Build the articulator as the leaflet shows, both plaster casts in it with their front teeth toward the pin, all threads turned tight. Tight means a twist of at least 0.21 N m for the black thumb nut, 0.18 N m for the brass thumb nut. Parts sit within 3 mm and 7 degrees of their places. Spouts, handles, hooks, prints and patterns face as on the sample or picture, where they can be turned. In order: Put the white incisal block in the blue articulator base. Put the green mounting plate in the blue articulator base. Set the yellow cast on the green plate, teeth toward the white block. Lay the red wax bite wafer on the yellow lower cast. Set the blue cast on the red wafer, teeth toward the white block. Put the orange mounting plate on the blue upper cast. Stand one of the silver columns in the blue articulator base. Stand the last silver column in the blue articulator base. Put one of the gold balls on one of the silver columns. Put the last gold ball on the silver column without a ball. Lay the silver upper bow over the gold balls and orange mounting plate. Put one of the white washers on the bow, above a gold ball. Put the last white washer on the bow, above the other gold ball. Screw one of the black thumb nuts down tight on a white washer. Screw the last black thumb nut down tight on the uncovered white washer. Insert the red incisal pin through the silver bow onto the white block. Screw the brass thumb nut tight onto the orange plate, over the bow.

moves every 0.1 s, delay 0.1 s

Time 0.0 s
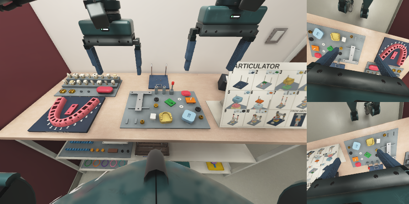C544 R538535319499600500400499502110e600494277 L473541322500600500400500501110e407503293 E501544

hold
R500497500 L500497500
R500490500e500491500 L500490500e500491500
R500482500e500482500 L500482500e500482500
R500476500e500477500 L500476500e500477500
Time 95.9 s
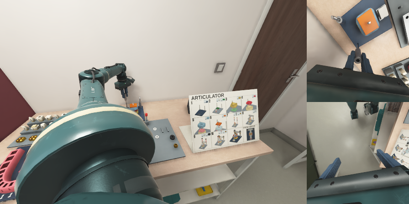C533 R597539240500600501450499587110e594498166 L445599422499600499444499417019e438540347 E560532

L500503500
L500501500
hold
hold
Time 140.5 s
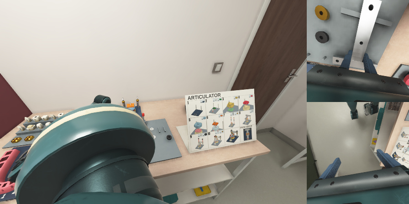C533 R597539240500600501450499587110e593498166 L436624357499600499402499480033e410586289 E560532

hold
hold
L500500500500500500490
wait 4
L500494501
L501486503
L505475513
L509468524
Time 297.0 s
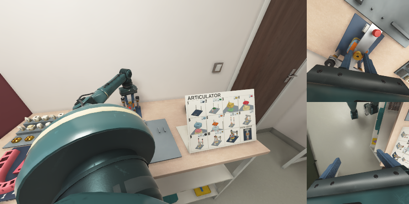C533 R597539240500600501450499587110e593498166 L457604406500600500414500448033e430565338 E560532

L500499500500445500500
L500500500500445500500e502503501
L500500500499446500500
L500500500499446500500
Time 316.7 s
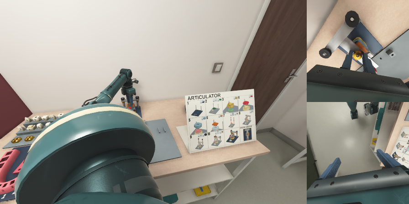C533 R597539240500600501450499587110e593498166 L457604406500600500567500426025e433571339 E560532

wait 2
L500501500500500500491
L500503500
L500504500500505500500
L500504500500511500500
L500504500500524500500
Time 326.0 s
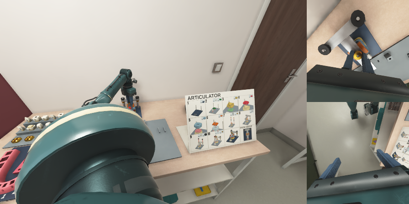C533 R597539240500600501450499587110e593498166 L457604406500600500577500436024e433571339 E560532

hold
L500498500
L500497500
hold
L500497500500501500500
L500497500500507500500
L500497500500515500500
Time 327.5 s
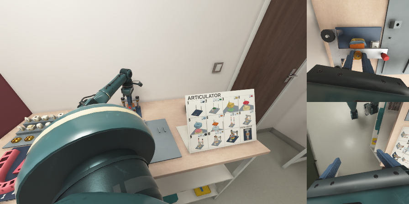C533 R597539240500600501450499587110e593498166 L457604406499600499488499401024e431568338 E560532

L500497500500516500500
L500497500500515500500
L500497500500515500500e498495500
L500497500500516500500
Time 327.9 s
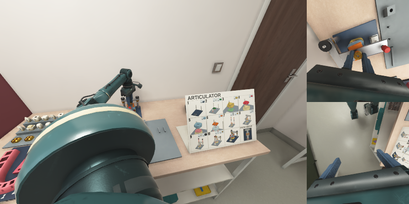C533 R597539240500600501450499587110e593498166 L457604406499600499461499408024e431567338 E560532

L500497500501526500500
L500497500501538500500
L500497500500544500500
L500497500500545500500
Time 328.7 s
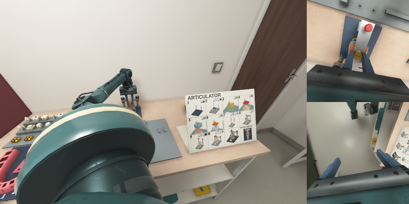C533 R597539240500600501450499587110e593498166 L457604406499600500401499485024e429564338 E560532

L500496500500545500500
L500496500501543500500e498494500
L500496500501533500500
L500497500500522500500
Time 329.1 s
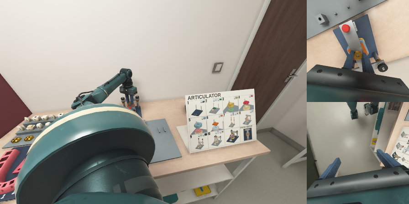C533 R597539240500600501450499587110e593497166 L457604406499600499409500540024e429563338 E560532

L500497499500516500504
L500497499500514500500
L499497499500514500500
L499497499500517500500
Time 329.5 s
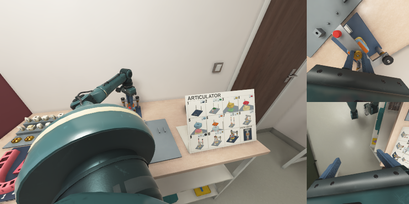C533 R597539240500600501450499587110e593498166 L457604406500600500428500569023e428562338 E560532

L500497500500527500500
L500497500500537500500
L499497500500543500500
L499497500500545500500e498494500
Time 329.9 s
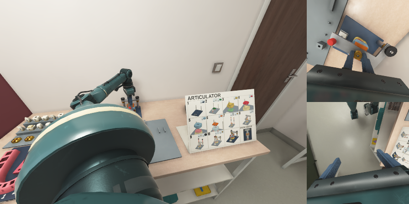C533 R597539240500600501450499587110e593498166 L457604406500600499452500588023e428562338 E560532

L499497500501545500500
L500499500500491500500
hold
hold
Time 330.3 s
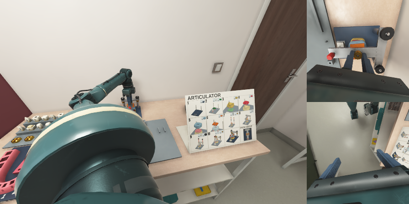C533 R597539240500600501450499587110e593498166 L457604406500600499496501600023e428561338 E560532

hold
hold
L500500500500503500490
L500500500500505500500
L500500500500505500500
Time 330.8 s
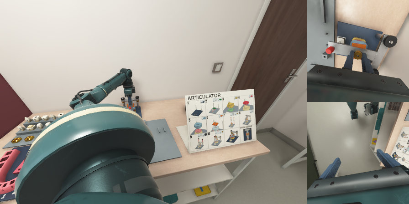C533 R597539240500600501450499587110e593498166 L457604406500600499483501599023e428561338 E560532

hold
hold
hold
hold
L500500500500503500500
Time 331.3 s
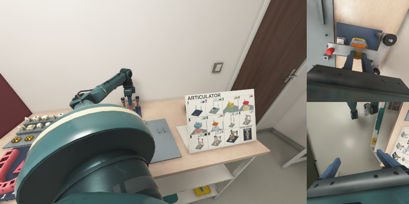C533 R597539240500600501450499587110e593498166 L457604406500600499487501599023e428561338 E560532

L500500500500505500500
hold
hold
L500500500500501500513
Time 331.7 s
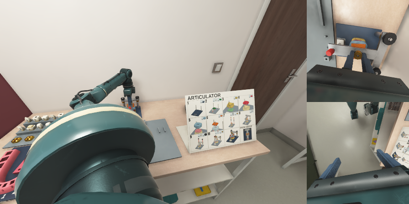C533 R597539240500600501450499587110e593498166 L457604406500600499491501600023e428561338 E560532

hold
hold
hold
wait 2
L500494500
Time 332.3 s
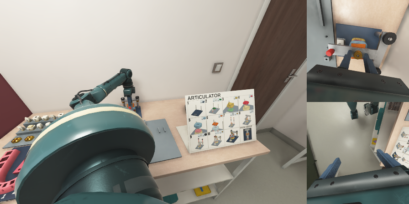C533 R597539240500600501450499587110e593498166 L457604406500600499492501600036e428561338 E560532

L500488499500500500534
L501481495
L503476489
L505469482
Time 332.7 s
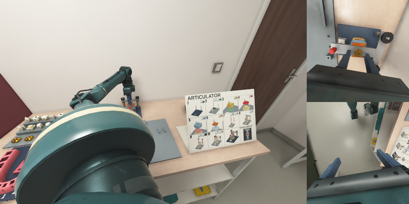C533 R597539240500600501450499587110e593498166 L457599406500600499492501600046e428561338 E560532

L507465476e495500496
L507465474e490490494
L507469474e486482492
L506477478e487480493
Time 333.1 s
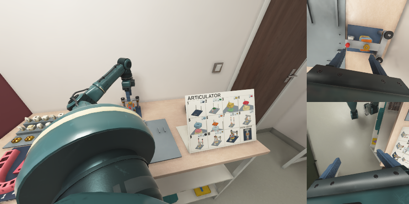C533 R597539240500600501450499587110e593498166 L460586397500600500492500600070e426560337 E560532

L505486484500500501500e492486496
L503494492e496495497
L501499497e498499498
hold
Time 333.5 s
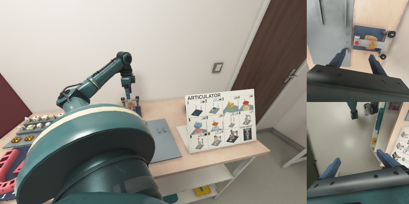C533 R597539240500600501450499587110e593498166 L462579390499600500492500600070e422555334 E560532

L500502500
hold
L500500500
hold
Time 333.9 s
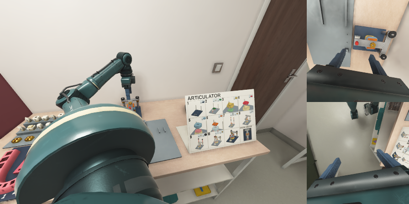C533 R597539240500600501450499587110e593498166 L462579390499600500492500600070e422555334 E560532

hold
hold
hold
hold
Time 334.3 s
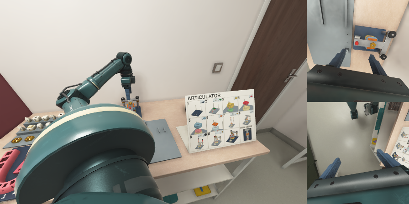C533 R597539240500600501450499587110e593498166 L462579390499600500492500600070e422555334 E560532

hold
hold
hold
hold
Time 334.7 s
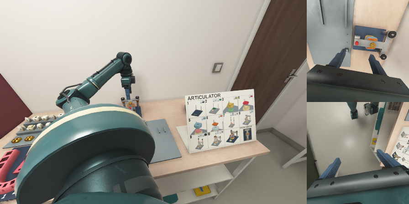C533 R597539240500600501450499587110e593498166 L462579390499600500492500600070e422555334 E560532

done
